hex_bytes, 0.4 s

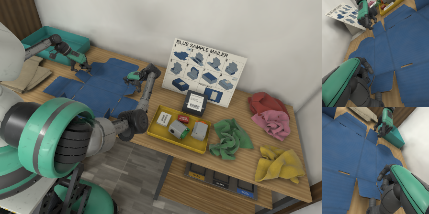R -57 813 840, -6 100 4, -82 -7 57, 29, tips 16 16 107, 16 77 107, 7 43 74, -10 40 66, -22 39 60. L -357 815 936, 7 100 1, -100 7 1, 31, tips 15 -15 108, 16 -77 108, 6 -44 74, -10 -40 66, -21 -39 59. Base. Camera 854, 10 75 66, 99 -14 0

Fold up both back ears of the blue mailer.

8B6A5A6DC5C97E7850C457F17FD8118117D28008008008008008008008008008008BC59F6DDA407EB7C0C297F480981180A8277FA800800800800800800800800800800800800
